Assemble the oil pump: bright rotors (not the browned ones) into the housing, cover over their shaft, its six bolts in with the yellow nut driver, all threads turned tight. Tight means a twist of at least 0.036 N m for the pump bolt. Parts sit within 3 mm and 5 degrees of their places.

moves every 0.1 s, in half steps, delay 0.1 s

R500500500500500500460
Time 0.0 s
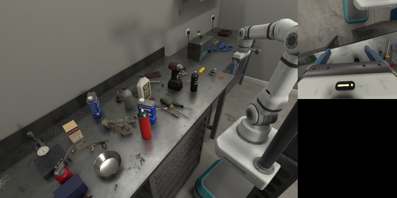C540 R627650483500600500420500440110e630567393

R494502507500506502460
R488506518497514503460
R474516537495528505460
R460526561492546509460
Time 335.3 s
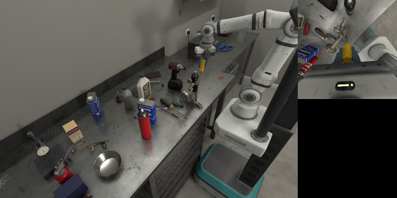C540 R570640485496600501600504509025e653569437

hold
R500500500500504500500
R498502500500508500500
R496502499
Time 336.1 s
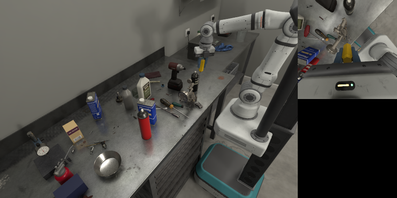C540 R569640485496600502600504505025e652569438

R502506498
hold
hold
R500498500
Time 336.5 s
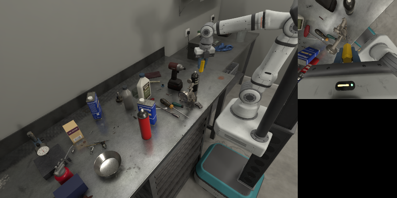C540 R570641485496600502600504505025e652569438

hold
hold
R502500500498548502500
R504500499495594503500
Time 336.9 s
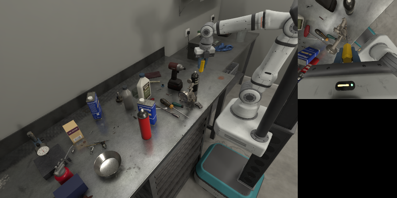C540 R570641485496600502600504504025e652569437

R502500500493618503500
R498498500494620501500
R498498498494620501500
R498498498494620501500
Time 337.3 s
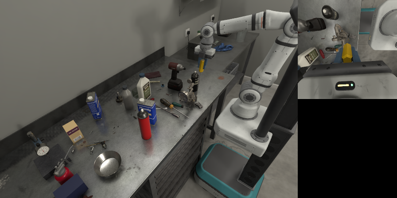C540 R570641485496600502571504430025e652569437

R504500499493620503500
R502500498493620503500
R500500502492620500500
R500498502492620500500
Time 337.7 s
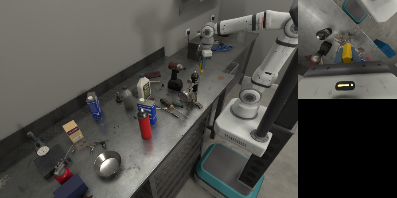C540 R570641485495600502496502400025e653569437

R500498500492622500500
R501498496494622501500
R501500496494620501500
R499500496494620501500
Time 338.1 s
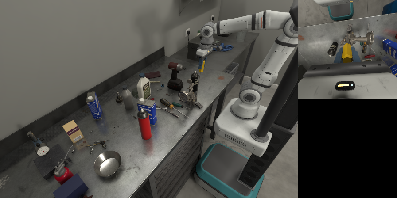C540 R570641485495600502417497445025e653569437

R504500501491620502500
R504500501491620502500
R504500501491620502500
R499498496494620501500
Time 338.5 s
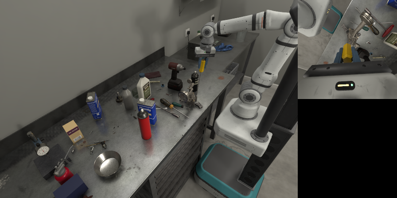C540 R570641485495600502401495514025e653569437

R500498500492622500500
R500498502492622500500
R500500502492620500500
R501500496494620501500
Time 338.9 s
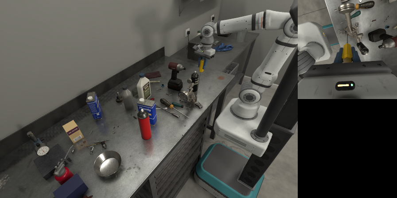C540 R570641485495600501445496583025e652569437

R500500498494620501500
R500498498494612501500
R498492502494574499500
R501488496498524500500
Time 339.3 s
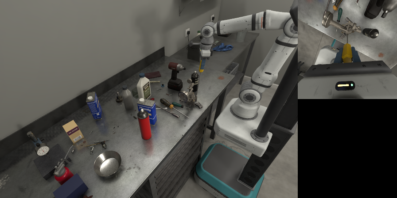C540 R570641485495600502520499598025e652569437

R504490499500458500500
R500496498504406499500
R502500500506378499500
R500500502506372499500
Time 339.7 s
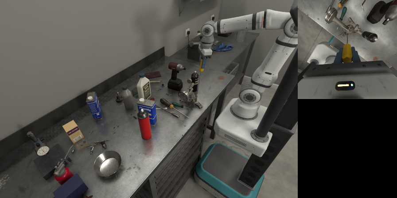C540 R570640485496600501485498599025e653569437

R504498499506372499500
R498498500507372497500
R498500498507372497500
R500500498507372497500
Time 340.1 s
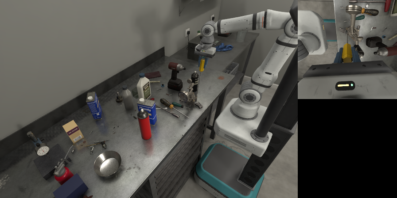C540 R570640485495600502414495550025e653569437

R504500499506372499500
R503498503504372499500
R498498502505372497500
R500500500507372497500
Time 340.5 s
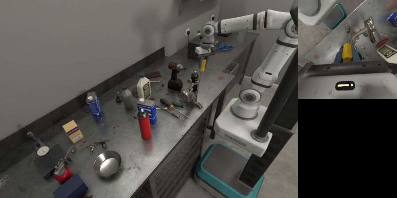C540 R571640485495600501407496464025e653569437

R498500500507372497500
R500500498507372497500
R500500498507372497500
R504500499506372499500
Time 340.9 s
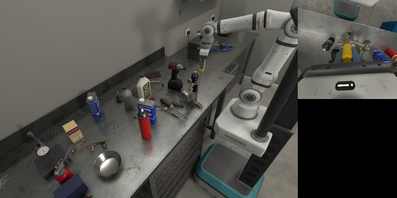C540 R570640485496600502469500405025e653569437

R504498499506372499500
R500498498507372497500
R500500500507372497500
R499500504505372497500
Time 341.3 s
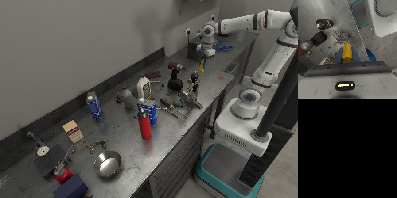C540 R571640484495600502554504416025e654569437

R500500502505372497500
R498500498507372497500
R500500500506372499500
R500500498506380499500
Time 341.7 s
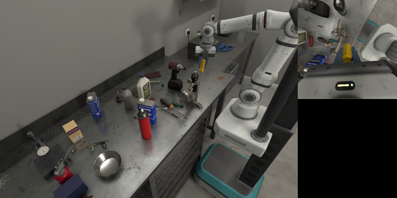C540 R570640484496600502599504490025e653569437

R498500500504422499500
hold
R500500500500494500500
hold
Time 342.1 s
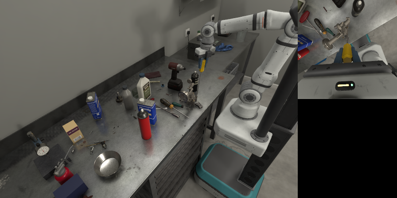C540 R570640484495600502594504534025e653569437

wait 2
R500498502
R502498502
R502498502
hold
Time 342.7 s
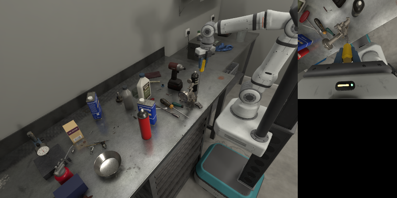C540 R570640485495600502594504535025e653569437

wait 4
R500498502
hold
hold
R500500500
hold
hold
hold
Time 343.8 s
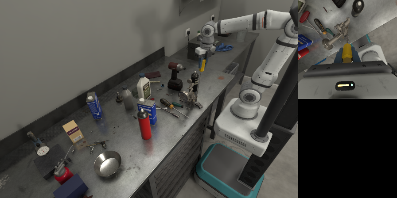C540 R570640485495600502594504535025e653569437

R498500498
hold
R498502500
R496502501
R494500501
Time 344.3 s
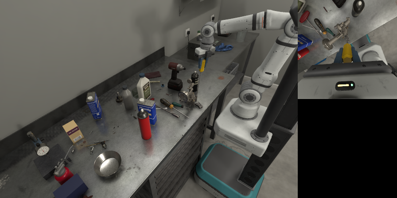C540 R570641485495600502594504535025e653569437

R494502501
R494502501
R498502500
R502502500
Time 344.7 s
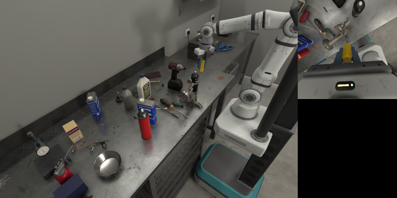C540 R569641485496600502594503535025e652569438

R502502500
hold
R500500500
hold
hold
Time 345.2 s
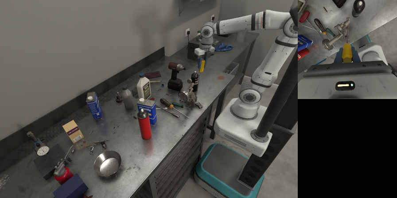C540 R569642485496600502594503535025e652569437

hold
R500498500498550502500
R502498500495600503500
R500498502493626503500
R500500502493626503500
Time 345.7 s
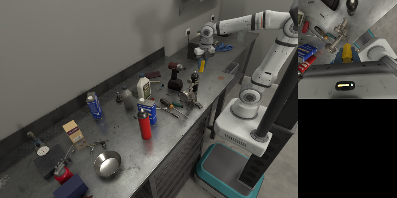C540 R570641485495600502600504503025e652569437

R500500502493626503500
R500500502493628503500
R500498502493628503500
R500498500493628503500
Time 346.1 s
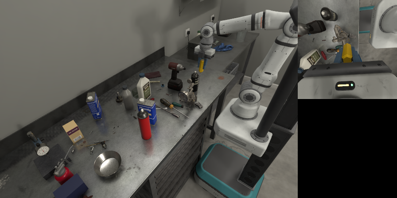C540 R570642485495600502566504425025e652569437

R499498496495628503500
R499498496495628503500
R498498502493628503500
R502500500493628505500
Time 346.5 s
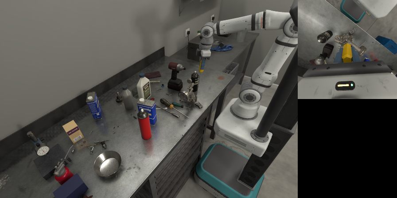C540 R570641485496600502483501401025e652569437

R502500502493628505500
R503500497495626505500
R498498502493628503500
R498500500493628503500
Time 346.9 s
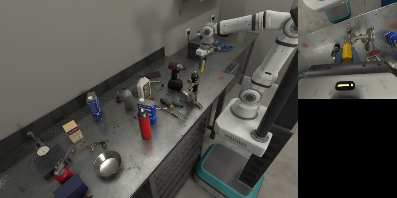C540 R570641485495600502413497451025e652569437

R498498502493628503500
R498498498495628503500
R498498502493628503500
R502500502493628505500
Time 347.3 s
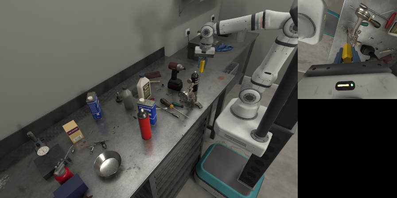C540 R570641485496600502407495537025e652569437

R502500498495628505500
R498500498495628503500
R498498502493626503500
R498498502493620503500
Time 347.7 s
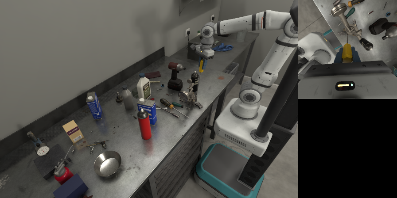C540 R570642485495600502481497598025e652569437

R500494498497578503500
R500488500500524502500
R500490500502456500500
R500496502504406499500
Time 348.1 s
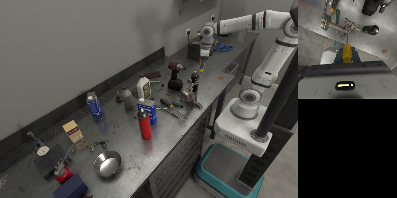C540 R570640485495600502521499598025e652569437

R502500498507380497500
R502498498507374497500
R502498498507372497500
R500498502505372497500
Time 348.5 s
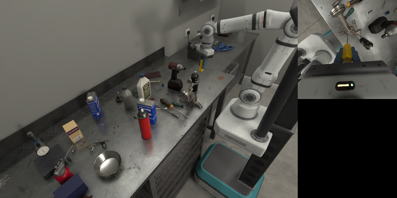C540 R570640485495600502453496588025e653569437

R502500502505372497500
R500500502505372497500
R500500498507372497500
R501498496507372497500
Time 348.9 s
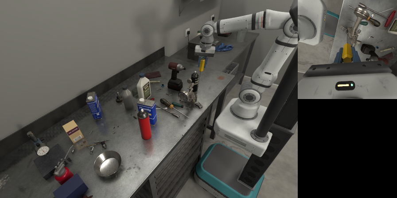C540 R570640485495600501402495518025e652569437

R506500499506372499500
R503500503504372499500
R500498498507372497500
R500498500507372497500
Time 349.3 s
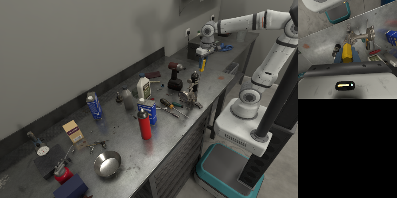C540 R571640485495600501424497435025e653569437

R500498500507372497500
R500500502505374497500
R500500500507372497500
R504500501506372499500
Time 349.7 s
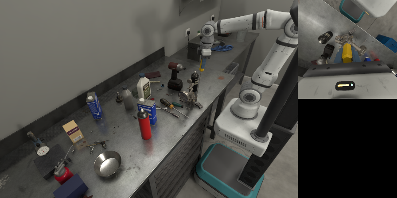C540 R570640485496600502502502400025e653569437

R504498499506372499500
R500498498507372497500
R498500500507372497500
R497500503505372497500
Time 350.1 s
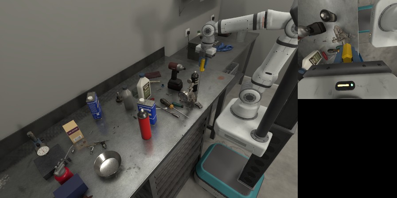C540 R571640485495600502579505439025e653569437

R501500504504372499500
R500500498506380499500
R497500497504422499500
R497498497502466498500
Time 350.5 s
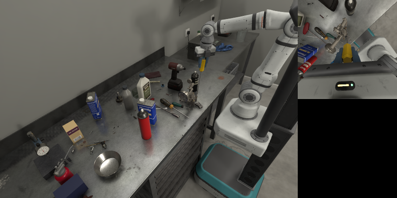C540 R571640485495600501598504521025e653569437

R498500500500494500500
hold
hold
R500498500500500500500
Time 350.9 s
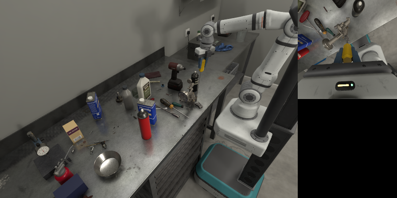C540 R570640485495600502594504535025e653569437

R500500502
hold
hold
hold
R502500502500498500500
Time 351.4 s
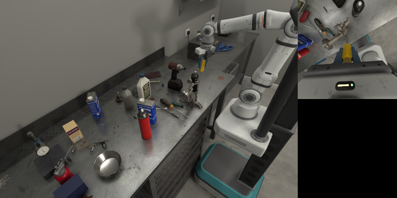C540 R570640485495600502594504535025e653569437

R502502502
R500502502
R496502501
R494500501
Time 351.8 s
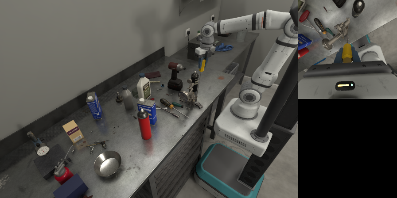C540 R570641485495600502593504536025e653569437

R494502501
R494502501
R498504500
R502506500
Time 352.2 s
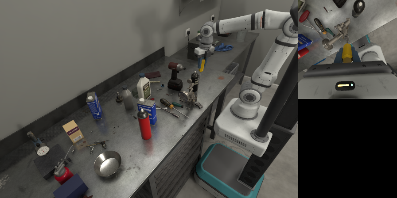C540 R570641485496600502593503536025e652568438

hold
hold
hold
hold
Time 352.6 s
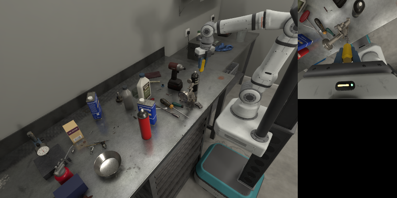C540 R570641485495600502593504536025e652569437

R500502500
R500498500
R504496501
R508496500
R506498499
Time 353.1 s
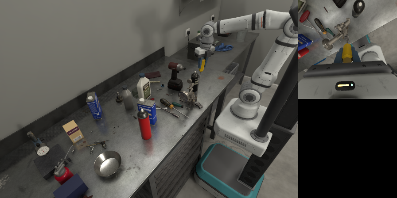C540 R571640486495600502593504536025e653569437

R500500498
hold
R498500500
hold
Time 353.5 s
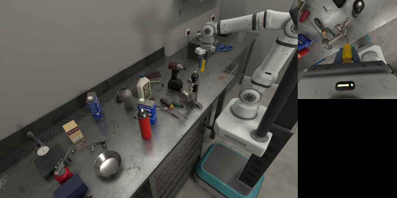C540 R571641485495600502593504536025e653569437

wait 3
R498500500500502500500
hold
R498502500
R496502499
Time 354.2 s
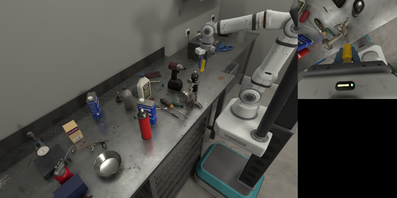C540 R570641485495600502594504535025e653569437

R494500501
hold
R494502501
R498504500
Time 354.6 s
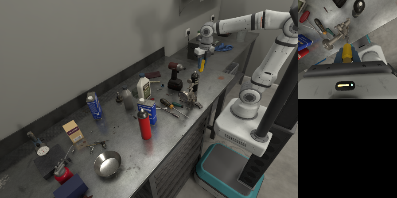C540 R569641485496600502594503535025e652569438

R500504500
hold
hold
R500500500
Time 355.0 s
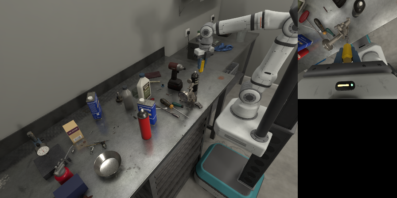C540 R569642485496600502594503535025e652568438

hold
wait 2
R504498501497550503500
R502498500495598503500
R498498498495626503500
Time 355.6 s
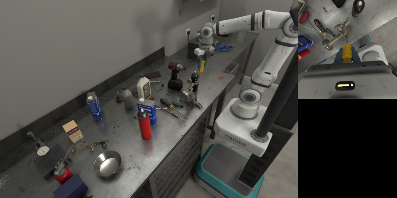C540 R570642485496600502597504525025e652569437

R500500500493626503500
R498500502493628503500
R502500500493628505500
R498498502493628503500
